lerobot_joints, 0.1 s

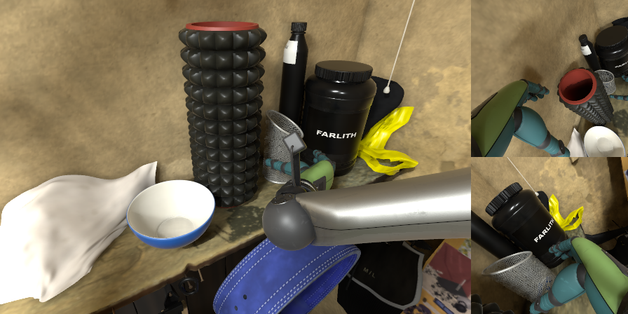R joints 111 9 -115 107 -152 89 18, 616 59 84, 81 53 -25, 55 -84 -1, 96, tips 15 -9 124, 21 102 125, 4 103 125, -13 104 122, -28 102 103. L joints -21 147 67 69 112 -99 39, 473 245 433, 0 0 -100, -99 -16 0, 96, tips 15 12 123, 21 -106 124, 4 -106 125, -13 -107 122, -28 -104 102. Camera 135 28 374, 81 27 -52, 32 -95 0
{"right_j1.pos": 110.9, "right_j2.pos": 8.6, "right_j3.pos": -115.0, "right_j4.pos": 106.7, "right_j5.pos": -152.1, "right_j6.pos": 88.9, "right_j7.pos": 17.7, "right_grip.pos": 100, "right_thumb_x.pos": 14.9, "right_thumb_y.pos": -9.0, "right_thumb_z.pos": 124.0, "right_index_x.pos": 21.1, "right_index_y.pos": 102.0, "right_index_z.pos": 125.5, "right_middle_x.pos": 4.0, "right_middle_y.pos": 103.4, "right_middle_z.pos": 125.3, "right_ring_x.pos": -12.5, "right_ring_y.pos": 103.6, "right_ring_z.pos": 121.7, "right_little_x.pos": -28.1, "right_little_y.pos": 102.3, "right_little_z.pos": 103.3, "left_j1.pos": -20.7, "left_j2.pos": 146.7, "left_j3.pos": 67.2, "left_j4.pos": 69.4, "left_j5.pos": 111.6, "left_j6.pos": -99.1, "left_j7.pos": 38.8, "left_grip.pos": 100, "left_thumb_x.pos": 15.0, "left_thumb_y.pos": 12.0, "left_thumb_z.pos": 123.1, "left_index_x.pos": 21.1, "left_index_y.pos": -105.6, "left_index_z.pos": 124.2, "left_middle_x.pos": 3.9, "left_middle_y.pos": -106.2, "left_middle_z.pos": 125.3, "left_ring_x.pos": -12.6, "left_ring_y.pos": -106.9, "left_ring_z.pos": 121.5, "left_little_x.pos": -28.1, "left_little_y.pos": -104.4, "left_little_z.pos": 102.2}

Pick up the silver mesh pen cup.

{"right_j1.pos": 109.2, "right_j2.pos": 6.1, "right_j3.pos": -115.2, "right_j4.pos": 100.0, "right_j5.pos": -152.7, "right_j6.pos": 85.4, "right_j7.pos": 16.3, "right_grip.pos": 100, "right_thumb_x.pos": 15.0, "right_thumb_y.pos": -9.4, "right_thumb_z.pos": 124.2, "right_index_x.pos": 21.1, "right_index_y.pos": 103.1, "right_index_z.pos": 125.4, "right_middle_x.pos": 3.9, "right_middle_y.pos": 103.3, "right_middle_z.pos": 125.3, "right_ring_x.pos": -12.6, "right_ring_y.pos": 103.7, "right_ring_z.pos": 121.6, "right_little_x.pos": -28.1, "right_little_y.pos": 102.3, "right_little_z.pos": 103.2, "left_j1.pos": -20.7, "left_j2.pos": 146.7, "left_j3.pos": 67.2, "left_j4.pos": 69.4, "left_j5.pos": 111.6, "left_j6.pos": -99.1, "left_j7.pos": 38.8, "left_grip.pos": 100, "left_thumb_x.pos": 15.0, "left_thumb_y.pos": 12.0, "left_thumb_z.pos": 123.1, "left_index_x.pos": 21.1, "left_index_y.pos": -105.6, "left_index_z.pos": 124.2, "left_middle_x.pos": 3.9, "left_middle_y.pos": -106.2, "left_middle_z.pos": 125.3, "left_ring_x.pos": -12.6, "left_ring_y.pos": -106.9, "left_ring_z.pos": 121.5, "left_little_x.pos": -28.1, "left_little_y.pos": -104.4, "left_little_z.pos": 102.2}
